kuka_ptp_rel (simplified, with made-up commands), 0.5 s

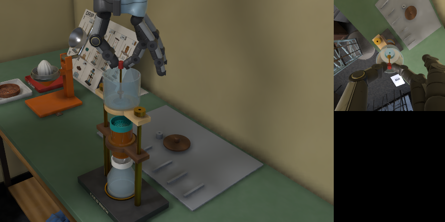R joints -18 24 -21 128 16 31 1, 553 -1 421, -1 0 -100, 96 -27 -1, 8, tips 0 -17 175, 30 95 176, 0 14 177, -30 95 176. Torso joints 793. Base. Camera 448 -808 771, 23 83 -51, 97 -23 6

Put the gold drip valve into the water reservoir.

PTP_REL {A1 0.45, A2 0.89, A3 0.72, A4 0.63, A5 0.81, A6 -2.50, A7 -0.58}
GRIP(0.0)
